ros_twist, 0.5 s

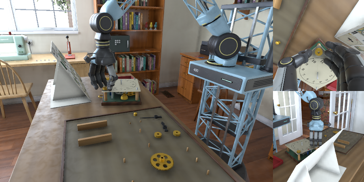R 692 -107 104, 0 1 -100, 39 -92 -1, 37, tips 0 -31 175, 30 29 178, 0 29 178, -30 29 178. Base. Camera 912 663 396, -42 -83 -38, -89 45 2

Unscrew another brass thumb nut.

twist: {linear: {x: 0.000, y: 0.000, z: 0.000}, angular: {x: 0.00, y: 0.01, z: -1.82}}
gripper: {position: 0.037}
thumb: {thumb_x: 0.000, thumb_y: 0.000, thumb_z: 0.000}
index: {index_x: 0.000, index_y: 0.000, index_z: 0.000}
middle: {middle_x: 0.000, middle_y: 0.000, middle_z: 0.000}
ring: {ring_x: 0.000, ring_y: 0.000, ring_z: 0.000}
cmd_vel: {linear: {x: 0.000, y: 0.000}, angular: {z: 0.000}}
